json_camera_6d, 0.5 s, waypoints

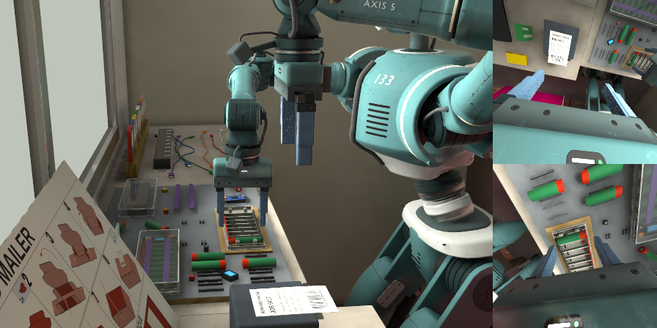R -9 109 1138, -1 96 27, -100 0 -6, 70. L 70 -26 826, 0 96 27, -11 -27 96, 110. Base. Camera 485, 0 -96 -27
{"right": {"position": [-0.009, 0.109, 1.138], "rotation": [0.057, 0.273, -0.960, -0.998, 0.003, -0.058], "gripper": 0.070}, "left": {"position": [0.070, -0.026, 0.826], "rotation": [-0.994, 0.031, -0.106, -0.111, -0.271, 0.956], "gripper": 0.110}, "base": [0.000, 0.000, 0.000]}

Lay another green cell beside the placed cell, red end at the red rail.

{"right": {"position": [-0.115, 0.089, 1.162], "rotation": [-0.620, 0.094, -0.779, -0.748, -0.369, 0.551], "gripper": 0.070}, "left": {"position": [0.070, -0.026, 0.826], "rotation": [-0.994, 0.032, -0.106, -0.111, -0.271, 0.956], "gripper": 0.110}, "base": [0.000, 0.000, 0.000]}
